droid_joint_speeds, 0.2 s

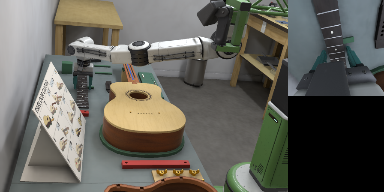R joints 2 76 84 37 -79 -80 51, 921 -292 884, 0 -5 -100, -100 1 0, 66. Torso joints 445. Base. Camera 969 1391 1624, -20 -89 -41, -98 16 12

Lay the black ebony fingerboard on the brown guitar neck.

[0.01, -0.01, 0.00, -0.02, 0.00, 0.01, 0.01, 0.73, 0.000, 0.000, 0.000, 0.00]
